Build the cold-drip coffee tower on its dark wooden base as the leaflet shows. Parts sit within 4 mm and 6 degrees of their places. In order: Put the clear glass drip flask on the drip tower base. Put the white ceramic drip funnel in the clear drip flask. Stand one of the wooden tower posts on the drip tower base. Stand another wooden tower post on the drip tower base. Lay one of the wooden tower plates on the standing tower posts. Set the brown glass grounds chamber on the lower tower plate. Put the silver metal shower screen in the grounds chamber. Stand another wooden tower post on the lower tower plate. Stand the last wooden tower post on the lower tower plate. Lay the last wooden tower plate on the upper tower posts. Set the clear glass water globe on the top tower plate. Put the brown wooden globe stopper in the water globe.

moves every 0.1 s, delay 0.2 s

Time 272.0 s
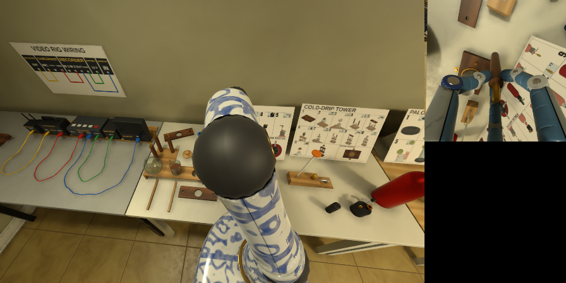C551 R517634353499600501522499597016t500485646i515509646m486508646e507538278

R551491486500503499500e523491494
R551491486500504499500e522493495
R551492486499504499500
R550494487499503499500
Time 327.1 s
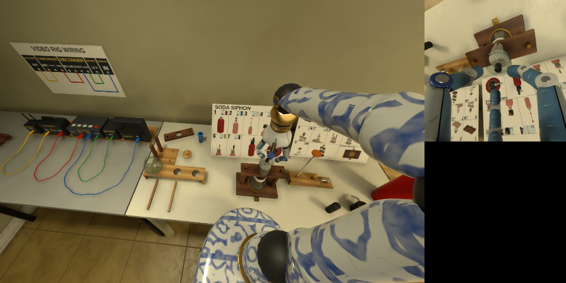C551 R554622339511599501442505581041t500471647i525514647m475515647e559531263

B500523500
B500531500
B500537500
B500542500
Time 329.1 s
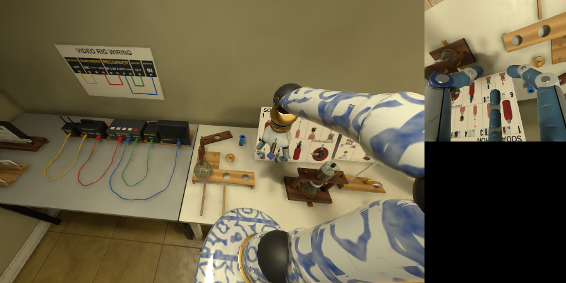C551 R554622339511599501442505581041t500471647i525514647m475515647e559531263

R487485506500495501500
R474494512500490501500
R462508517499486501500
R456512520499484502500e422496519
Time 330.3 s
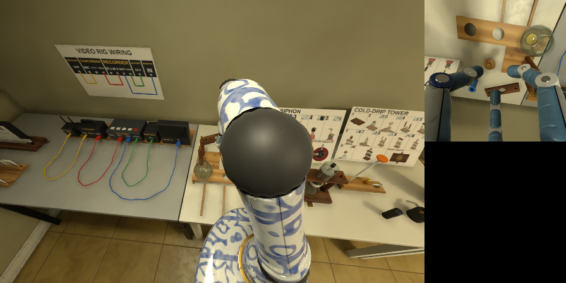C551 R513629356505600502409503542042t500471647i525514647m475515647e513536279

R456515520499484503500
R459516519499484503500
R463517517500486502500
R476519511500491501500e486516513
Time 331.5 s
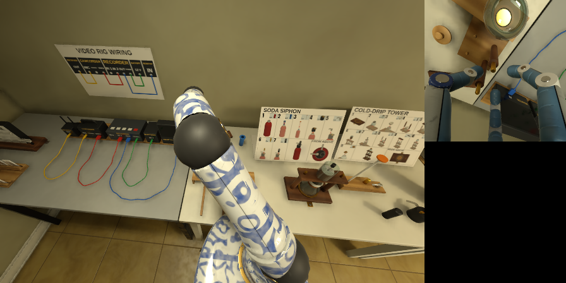C551 R482644369500600500400500504042t500471647i525514647m475515647e495551295

R502519500
R500519500
R500519500
R500517500
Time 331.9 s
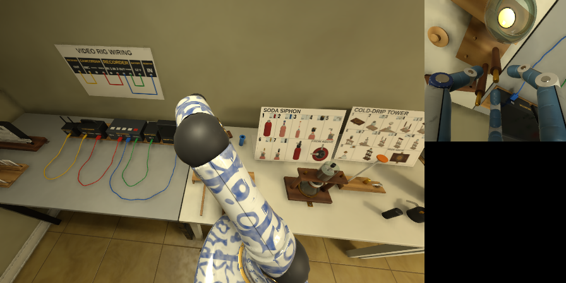C551 R483652369500600500400500504042t500471647i525514647m475515647e494553297

R500514500
R500508500
hold
hold
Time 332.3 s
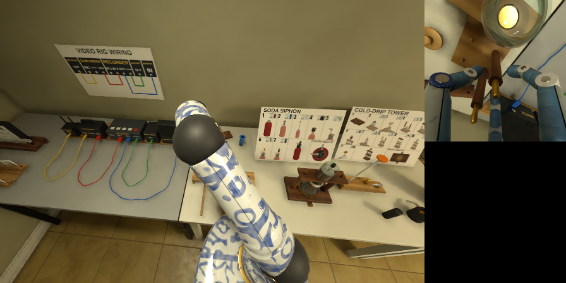C551 R483660369500600500400500504042t500471647i525514647m475515647e493556299

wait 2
Rt500503500i497499500m503498500
Rt500509500i492496500m508495500
Rt500512500i489494500m511494500
Rt500504499i497498499m503498499
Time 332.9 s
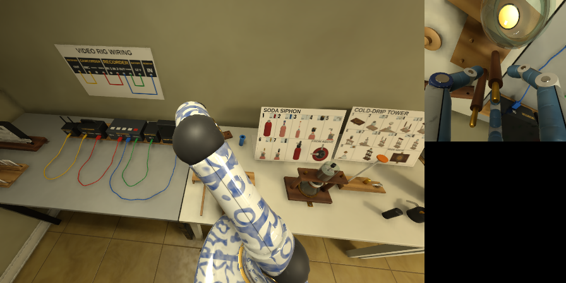C551 R483661369499600501400499504041t500472647i525514647m475514647e493556299

Rt500507497i490495496m510494496
Rt500502500i498499500m502498500
Rt500503501i498499501m503498501
Rt500504498i494496497m506497497
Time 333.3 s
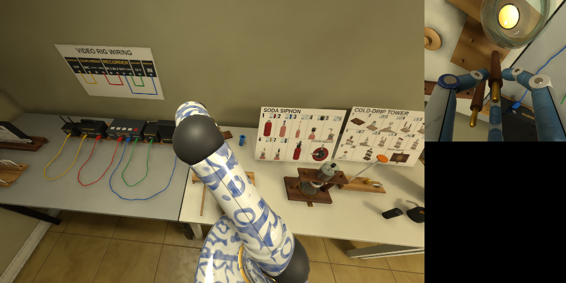C551 R483661369499600501400499504021t500481646i517509646m484509646e493556299

Rt500512493i482490489m518490489
Rt500517489i477486483m523487483
Rt500516491i478487485m521488485
Rt500518490i476486483m523487483
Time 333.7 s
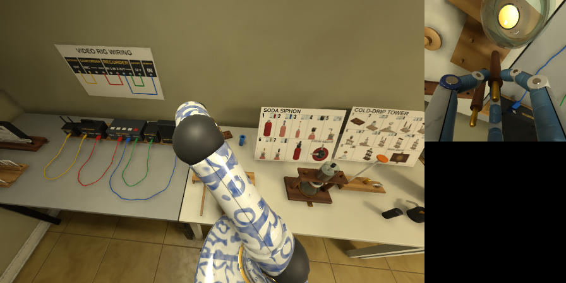C551 R483661369499600501400499504017t500483645i515508646m486508646e493556299

Rm524487483
hold
hold
R500490500e499498496
R501480500e501494493
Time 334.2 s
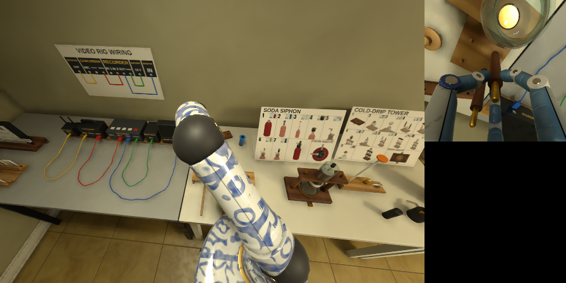C551 R483661369499600501400499504015t500484645i514508645m487507645e493556299

R502474499
R506472500
R521473499499503500500
R537475498499506500500
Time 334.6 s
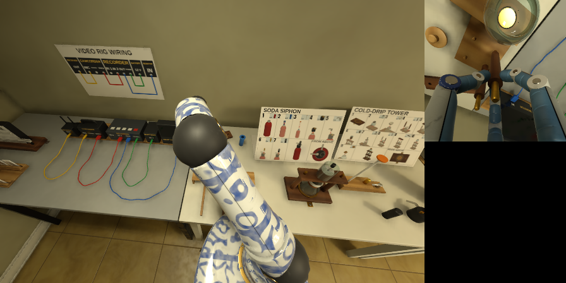C551 R484652369499600501400499504015t500484645i514508645m487507645e494553297

R547478498500507499500e519485494
R550481498500507499500e518487496
R551483498500507500500e520489497
R552483498499507500500e520490498
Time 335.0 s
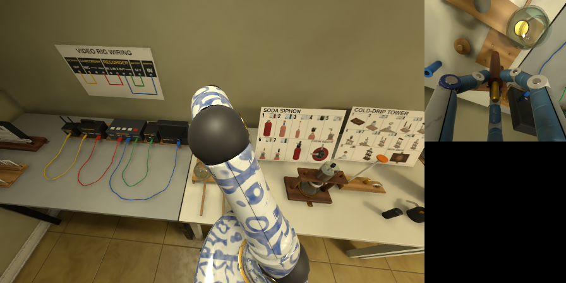C551 R500641369500600501401499512015t500484645i514508645m487507645e502546294

R551482498499507499500e519491499
R551482497500508499500e519491499
R551482496500508499500e518493499
R551482495499507499500e517494499
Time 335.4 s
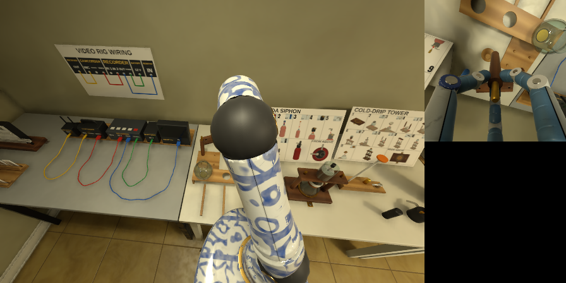C551 R523634368499600500403499523015t500484645i514508645m487507645e511541293

R550482494499507499500e517495500
R550482493500508500500e516495500
R550482492500508500500e516497501
R550482490500507499500e516498501
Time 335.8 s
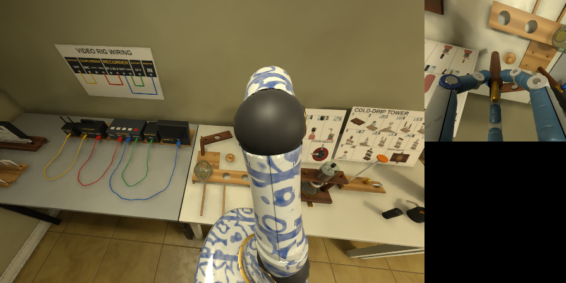C551 R545626366500600500406500534015t500484645i514508645m487507645e519538293

R549482489500507499500e515498502
R549482488500508499500e515499504
R549482487499508500500t500519489i476485482e515500505
R548482486499507500500e515501506
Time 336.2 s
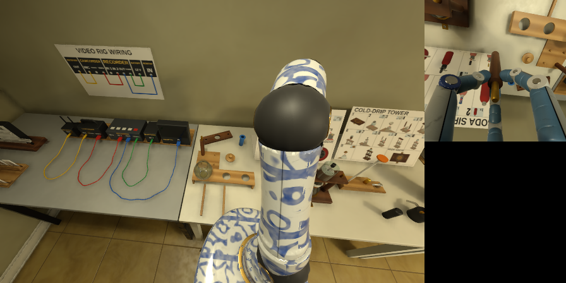C551 R567618362500600501411499545015t500484645i514508645m487507645e526537293

R548482484500507499500e515501506
R548482482500508499500e516502507
R547482481500508500500e518503508
R546483481500507500500e519504509
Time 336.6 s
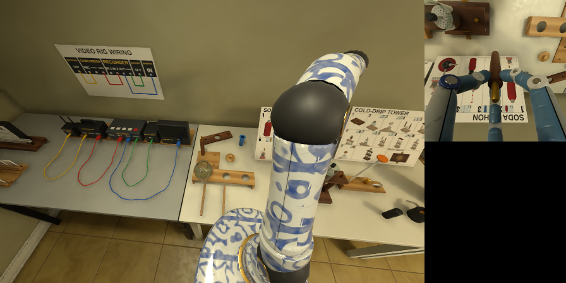C551 R589610356500600500416500555015t500484645i514508645m487507645e533537296

R546483480500507499500
R547482479499507499500
R547484479499508499500
R546488480500508499500
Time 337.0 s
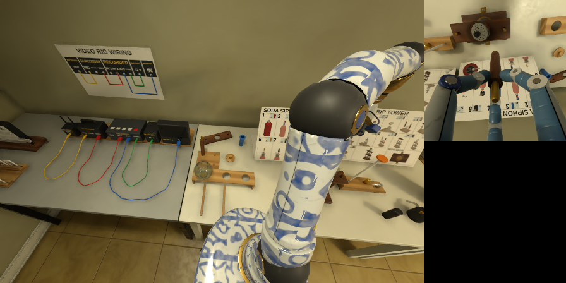C551 R610602348500600500423499564015t500484645i514508645m487507645e542539300

R542499481500508499500
R538511483500508500500e523513511
R527523488500508500500e516512511
R516531493500506499500e507508508
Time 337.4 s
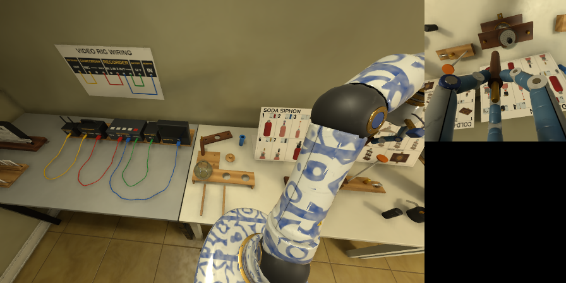C550 R629599340500600500432500573015t500484645i514508645m487507645e555543304

R508529496500504499500e501505506
R503523498500503499500e499503505
R501513500
hold
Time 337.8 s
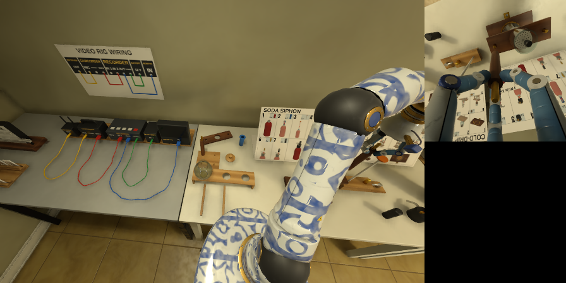C551 R636611337499600500438500578015t500484645i514508645m487507645e560547309

hold
hold
hold
R496503493501500500500
R494506487
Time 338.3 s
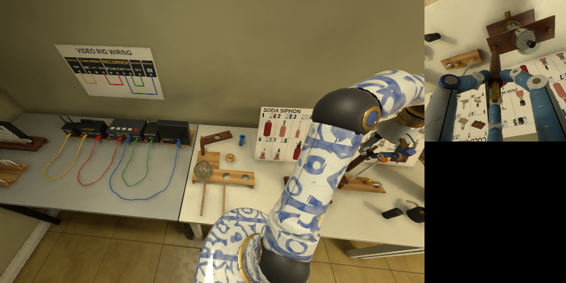C551 R636613337500600500438500579015t500484645i514508645m487507645e559548309

R495507489501500499500
R499508496
R500509500
R500510500
